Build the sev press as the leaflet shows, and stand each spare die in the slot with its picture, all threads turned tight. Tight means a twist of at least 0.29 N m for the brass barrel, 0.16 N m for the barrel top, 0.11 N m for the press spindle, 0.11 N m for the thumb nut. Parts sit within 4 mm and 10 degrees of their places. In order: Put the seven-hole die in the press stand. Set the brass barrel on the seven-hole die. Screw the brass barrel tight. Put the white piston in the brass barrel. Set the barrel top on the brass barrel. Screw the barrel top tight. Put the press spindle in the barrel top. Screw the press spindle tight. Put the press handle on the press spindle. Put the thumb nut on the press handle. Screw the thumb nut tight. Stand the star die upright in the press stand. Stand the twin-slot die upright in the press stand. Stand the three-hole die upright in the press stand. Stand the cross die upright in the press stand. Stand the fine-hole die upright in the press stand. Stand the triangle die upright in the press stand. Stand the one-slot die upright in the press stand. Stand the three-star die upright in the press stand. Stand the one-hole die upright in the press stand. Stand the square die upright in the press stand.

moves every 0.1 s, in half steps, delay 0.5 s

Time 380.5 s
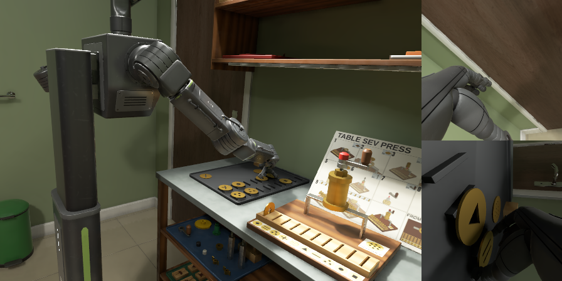C514 R575610553562571533454499589035t512506605i513571605m505536563r492534556l482533550e516548467 L383515641516594530456534417081t513510603i518411604m503410605r489410602l476412586e329516554

Rt501505500i501495500m500500497l501500498
Rr500500498l501500498
Rm500500498r500501498
Rt500505500m500500498l500500498
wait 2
R500496496t500510499i500491499r500501499l500501499
R500492496t500512499i500489499m500501498r500500498l500501499
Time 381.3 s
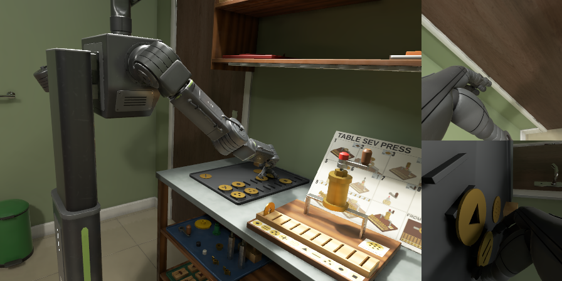C514 R575610553562571533454499589033t513507605i513569606m505536558r492533552l482533547e516548467 L383515641516594530456534417081t513510603i518411604m503410605r489410602l476412586e329516554

R500482496i500488499m500500498r500500498l500501498
R500474498t500512499m500500498r499500498
R498470498m500501498
R498472498r500501499l500501499
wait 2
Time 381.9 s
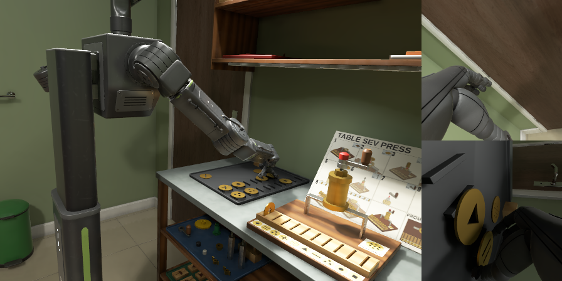C514 R575610553562571533454499589033t513507604i512569605m505537556r492535550l482534545e517548466 L383515641516594530456534417081t513510603i518411604m503410605r489410602l476412586e329516554

R500496496
hold
Ri502487498r499501499
hold
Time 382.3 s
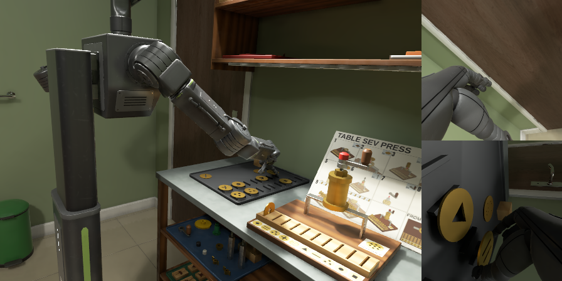C514 R575605553562571533454499589033t513508604i512569605m505538553r492535548l482535543e518548463 L383515641516594530456534417081t513510603i518411604m503410605r489410602l476412586e329516554

R499494490498502502500
R496490478497506508500e515492472
R494482454494514517500
R489474425491524529500
R484462395488534539500
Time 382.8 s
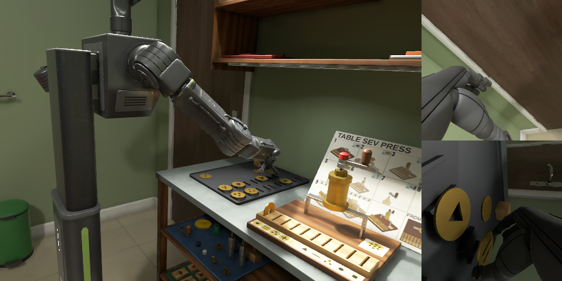C514 R575605553562571533454499589033t513507604i513569605m505538553r491536547l482535543e519547462 L383515641516594530456534417081t513510603i518411604m503410605r489410602l476412586e329516554

R479452369487544550500
R480446353487548557500
R481440345490552561500
R481438343494552565500
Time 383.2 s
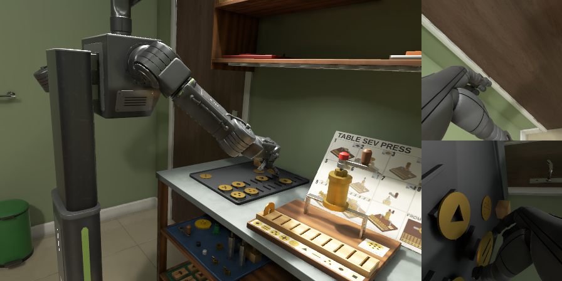C514 R574603549560575529458499591033t512507604i513568605m505538553r491536547l482535543e521547458 L383515642516594530456534417081t513510603i518411604m503410605r489410602l476412586e329516554

R479436343496552565500
R479436343502550566500
R479436343506550566500
R481438341512550563500
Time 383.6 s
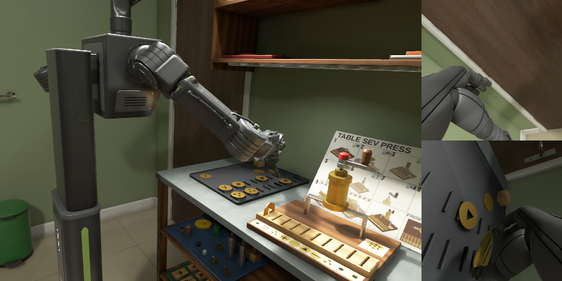C514 R571596527541591511482497598033t512507604i513568605m505538553r491536547l482535543e525543439 L383515641516594530456534417081t513510603i518411604m503410605r489410602l476412586e329516554

R480442339516550563500
R479458341522550562500
R479482347526550560500
R480516353530550557500
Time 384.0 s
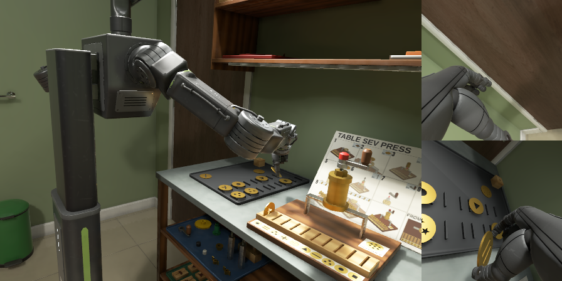C514 R567586501508600502513497599033t512507604i513568605m505538553r491536547l482535543e524535417 L383515641516594530456534417081t513510603i518411604m503410605r489410602l476412586e329516554

R484550359533550553500
R487572371533548547500
R491580388528542538500
R492572414523534528500
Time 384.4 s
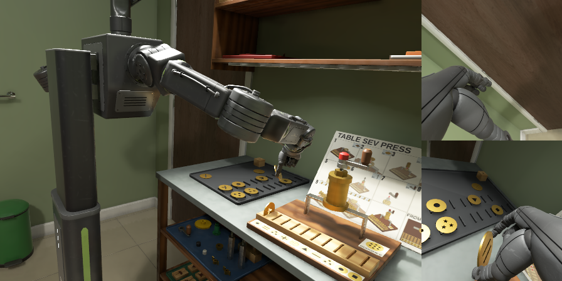C514 R562578475475596514541497591033t512507604i513568605m505538553r491536547l482535543e518520396 L383514641516594530456534417081t513510603i518411604m503410605r489410602l476412586e329516554

R492556442516522519500e467562493
R493536469509512511500e476548496
R495518486503506506500e488528499
R498506496
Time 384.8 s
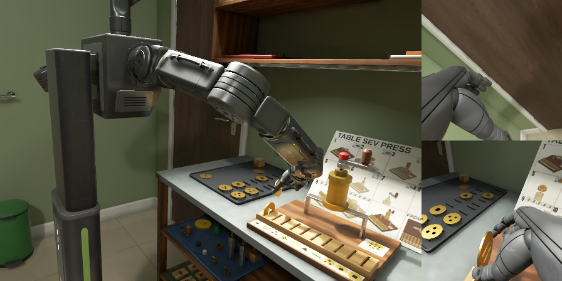C514 R558586454455580540565498576033t512507604i513568605m505538553r491536547l482535543e513509387 L383514641516594530456534417081t513510603i518411604m503410605r489410602l476412586e329516554

hold
hold
hold
hold
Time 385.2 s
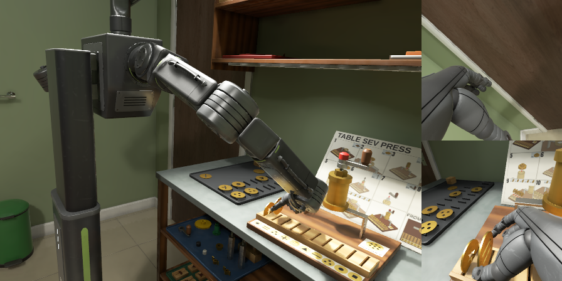C514 R557595445453570553574499567033t512507604i513568605m505538553r491536547l482535543e509518386 L383514641516594530456534417081t513510603i518411604m503410605r489410602l476412586e329516554

Rt502512499i500489499
R498498502
hold
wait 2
R500502500
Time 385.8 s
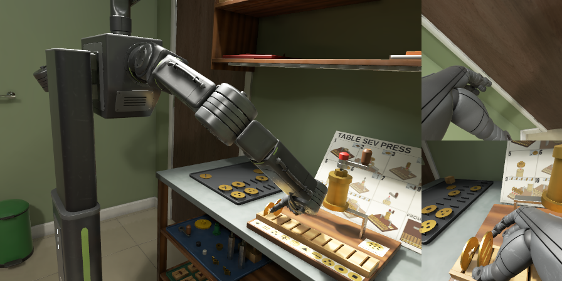C514 R557595444453570553575500566033t512507604i513568605m505538553r491536547l482535543e508519386 L383514641516594530456534417081t513510603i518411604m503410605r489410602l476412586e329516554

R500506502
R500512502e492522503
R500516502500500498500t500512499i502488499e488526503
R498520500e486532503
R498524500e491532507
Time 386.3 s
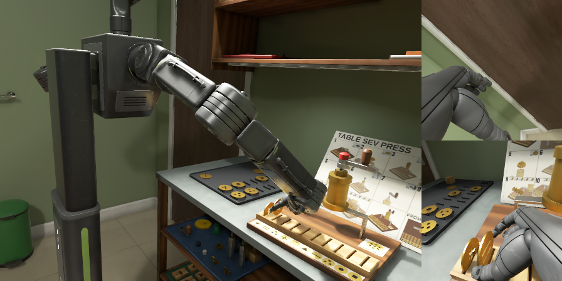C514 R557595445453570553575500566033t513507604i512569605m505538553r491536547l482535543e508519386 L383514641516594530456534417081t513510603i518411604m503410605r489410602l476412586e329516554

R498522500e491532507
R498520500e493528507
Re494518505
hold
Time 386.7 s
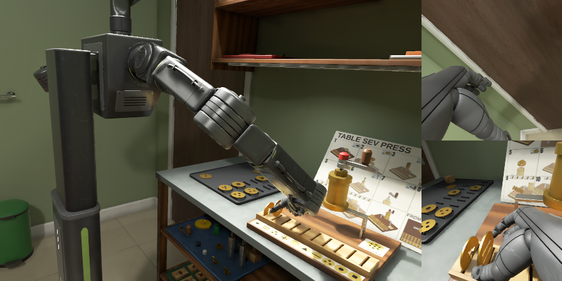C514 R557597445453570553575500566033t513507604i512569605m505538553r491536547l482535543e507522386 L383514641516594530456534417081t513510603i518411604m503410605r489410602l476412586e329516554

hold
hold
R500500500t500509500i501491500
Rt500503500i500497500e496506500
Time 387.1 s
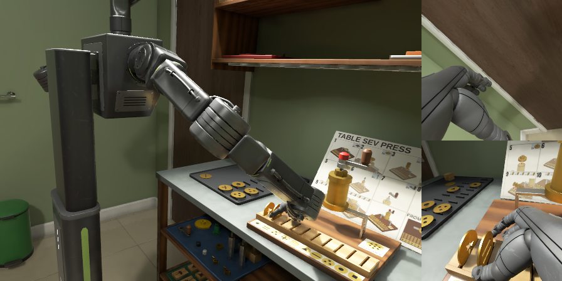C514 R557600445453571553575500566033t513507604i513569605m505538553r491536547l482535543e505527387 L383514641516594530456534417081t513510603i518411604m503410605r489410602l476412586e329516554

Rt500499500i500501500
R500498498t500499500e492508499
R498490498t500498500i500502500e491502495
R500476498t500498500i500502500e493492491
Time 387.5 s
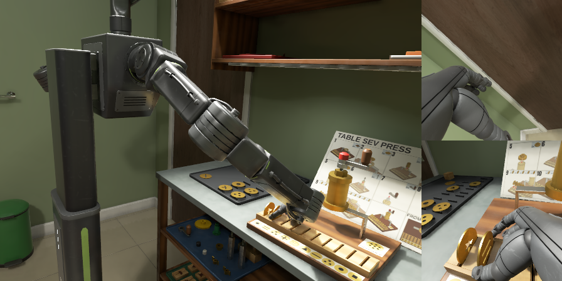C514 R557601445453571553575500566033t513507604i513569605m505538553r491536547l482535543e505528388 L383514641516594530456534417081t513510603i518411604m503410605r489410602l476412586e329516554

R498458500t500495500i500506500m500500501r500499501l500499501e492478483
R500444500t500497500m500499504r500500503l500500502e492468479
R498446500m500498506r500499504l500499503e490470479
R498456500m500499506l501498505e492476485
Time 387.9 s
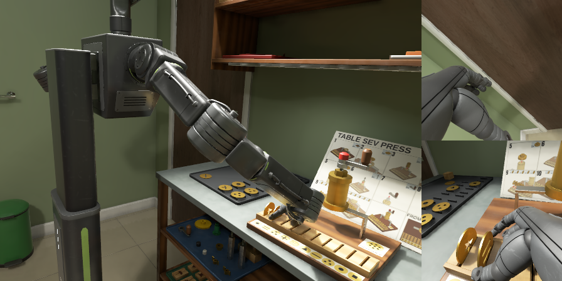C514 R557601445453571553575500566036t512506604i513571605m505538553r491536547l482535543e504529388 L383514641516594530456534417081t513510603i518411604m503410605r489410602l476412586e329516554

R498474500m500500505r501498504e495484490
R500486500r500499504l500500502e498494496
Rr500499503l500500501
R500498500m500500501l500500501
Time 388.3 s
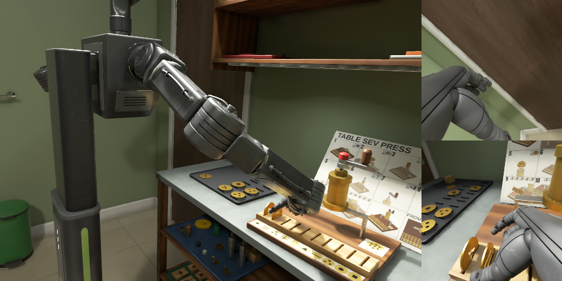C514 R557594445454571553575500566042t512502604i513576605m505537556r491536549l481535544e503526385 L383514641516594530456534417081t513510603i518411604m503410605r489410602l476412586e329516554

Rr500500501
hold
Rl501500501e494510501
Re484526502
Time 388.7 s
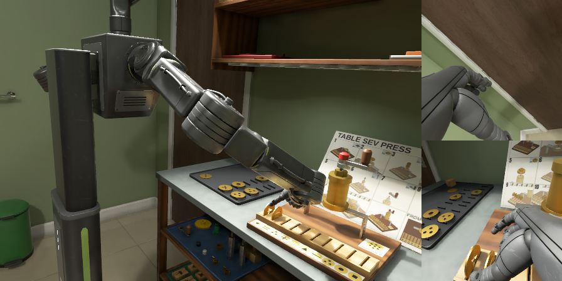C514 R557590445454571553575500566042t512502604i513577605m505537562r492534554l482533548e502523383 L383514641516594530456534417081t513510603i518411604m503410605r489410602l476412586e329516554

Re476540504
Re473548507
R497496506496496496500t500501500e480536506
R491490515491492491500
R483482532482482480500
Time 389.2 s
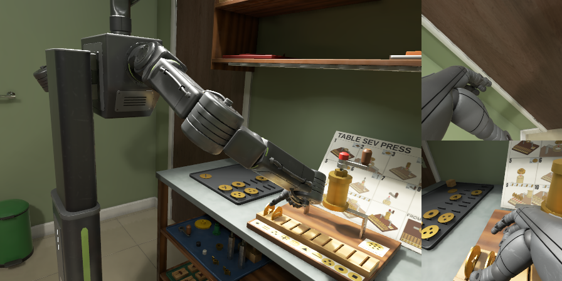C514 R557590445453571553575500566042t512502604i513577605m505537562r491534555l482533550e502523383 L383514641516594530456534417081t513510603i518411604m503410605r489410602l476412586e329516554

R475474549473472468500
R466474568466462455500
R458478582461456446500
R454492589462454439500
